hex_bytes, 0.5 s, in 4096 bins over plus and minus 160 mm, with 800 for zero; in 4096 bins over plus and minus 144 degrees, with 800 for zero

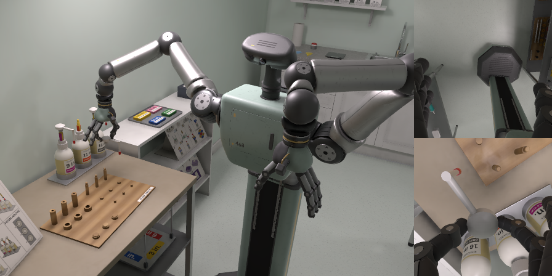R -419 753 1502, -4 100 -3, -77 -5 -64, 33, tips 0 -27 144, 23 79 145, 0 24 146, -23 87 141. L 219 520 759, 0 100 0, -83 0 56, 126, tips 0 76 145, 23 -74 147, 0 -74 147, -23 -74 147. Base. Camera 940, 2 44 90, 100 -5 0

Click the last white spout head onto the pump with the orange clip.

40B98741F805803815DA3800800800800800800800800800800800800806805802800800800000800800800800800800800800800800800800800800800
